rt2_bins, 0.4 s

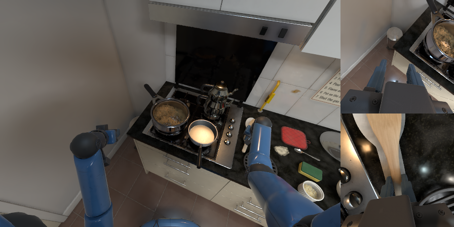R 595 -492 83, 19 -14 -97, -57 -82 1, 19. L 470 259 347, 67 5 -74, 8 -100 0, 46. Base. Head 0 50. Camera 108 0 911, 64 0 -77, 0 -100 0

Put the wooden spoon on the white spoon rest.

0 128 128 127 128 128 128 254 128 128 128 128 128 128 131 128 128 128 128 128
